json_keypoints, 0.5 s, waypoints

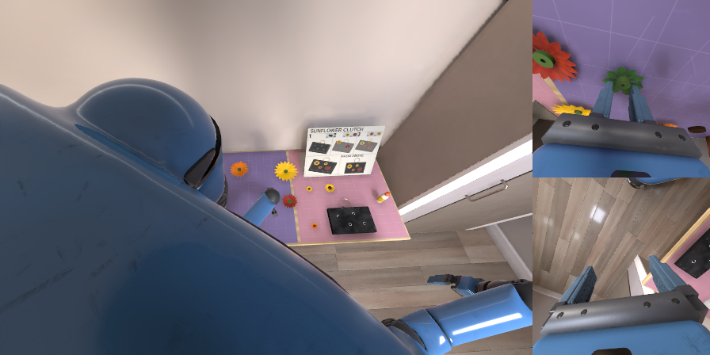R 489 -416 236, 0 0 -100, 0 100 0, 94. L 385 327 23, 28 31 -91, -74 67 0, 31. Base. Head 45 60. Camera 78 47 954, 35 35 -87, 71 -71 0
{"right": {"points": [488.6, -415.7, 355.5, 488.5, -472.7, 235.5, 488.5, -358.7, 235.5]}, "left": {"points": [350.8, 289.7, 131.5, 366.2, 344.0, 22.6, 403.7, 310.0, 22.7]}, "base": [0.0, 0.0, 0.000], "head": [0.787, 1.046]}

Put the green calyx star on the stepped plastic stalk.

{"right": {"points": [488.6, -415.8, 355.5, 488.6, -472.8, 235.4, 488.6, -358.8, 235.5]}, "left": {"points": [350.6, 289.4, 131.4, 377.4, 333.4, 22.6, 392.2, 319.9, 22.6]}, "base": [0.1, -0.1, 0.000]}
